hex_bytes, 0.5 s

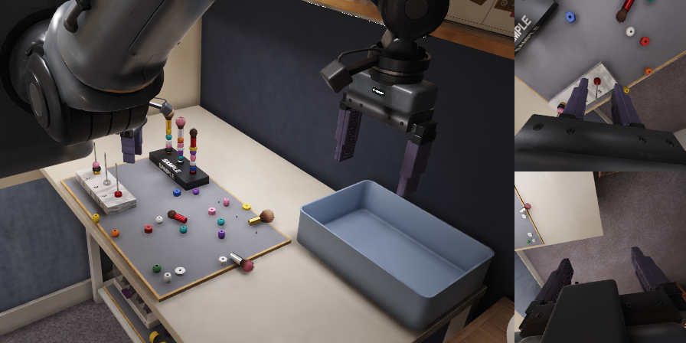R 176 307 573, 0 100 0, 63 0 -78, 94. L -272 622 1146, -1 100 0, -17 0 -99, 38. Base. Camera 792, 4 49 87, 100 -7 0

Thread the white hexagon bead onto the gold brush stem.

800800800800800800000D1EB238267FE7FD64D994800800800
